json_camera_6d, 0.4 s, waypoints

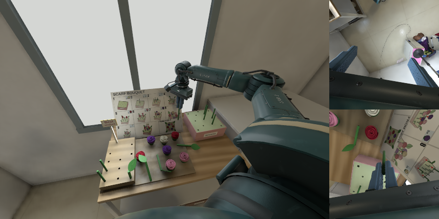R 85 -19 654, 0 80 60, -70 -43 57, 7. L -413 240 71, 1 80 61, -44 55 -71, 110. Base. Head -36 37. Camera 593, 0 -80 -60
{"right": {"position": [0.085, -0.019, 0.654], "rotation": [-0.718, 0.418, -0.557, -0.696, -0.432, 0.573], "gripper": 0.007}, "left": {"position": [-0.413, 0.240, 0.071], "rotation": [0.898, 0.260, -0.354, -0.439, 0.546, -0.713], "gripper": 0.110}, "base": [0.000, 0.000, 0.000], "head": [-0.621, 0.647]}

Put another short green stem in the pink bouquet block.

{"right": {"position": [0.217, -0.057, 0.729], "rotation": [-0.880, 0.288, -0.378, -0.475, -0.534, 0.699], "gripper": 0.000}, "left": {"position": [-0.413, 0.240, 0.071], "rotation": [0.898, 0.260, -0.354, -0.439, 0.546, -0.713], "gripper": 0.110}, "base": [0.000, 0.000, 0.000], "head": [-0.620, 0.647]}
